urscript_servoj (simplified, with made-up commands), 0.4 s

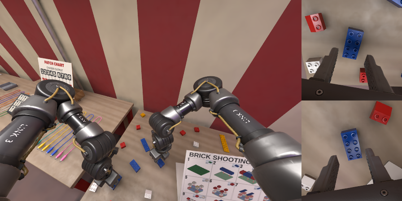R joints 89 7 -115 122 -69 -14 -9, 356 -82 74, 0 0 -100, 53 -85 0, 46. L joints 93 10 -130 142 -61 -29 -3, 283 168 74, 0 0 -100, -60 -80 0, 46. Torso joints 762. Base. Head -6 40. Camera 135 -9 687, 76 -8 -64, -10 -99 0
right: servoj([1.5546, 0.1177, -2.0122, 2.1326, -1.1985, -0.2424, -0.1563])
right: rq_move(149)
left: servoj([1.6154, 0.1754, -2.2694, 2.4803, -1.0663, -0.4995, -0.0552])
left: rq_move(149)
set_torso([0.762])
set_base([0.000, 0.000, 0.0000])
set_head([-0.1002, 0.7007])

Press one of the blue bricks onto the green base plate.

right: servoj([1.5294, 0.1190, -2.0253, 2.1111, -1.1913, -0.2639, -0.1792])
left: servoj([1.6140, 0.1761, -2.2696, 2.4797, -1.0664, -0.5002, -0.0570])
set_base([0.000, 0.000, 0.0004])
